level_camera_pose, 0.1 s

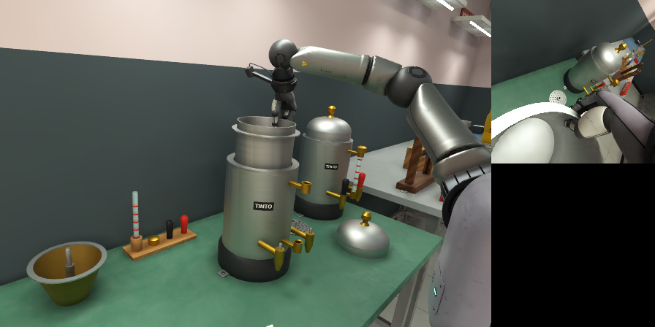R 94 153 851, -21 96 -17, 56 26 79, 0, tips 11 37 102, 18 44 103, 6 48 104, -9 37 46. Base. Camera 525, 2 29 96, 100 -7 0
R523538463479596483556526579000t500500500i500500500m500500500r500500500 B500500500

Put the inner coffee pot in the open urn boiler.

R524547463478596482555527579000t509539469i498486492m498476484r500499501
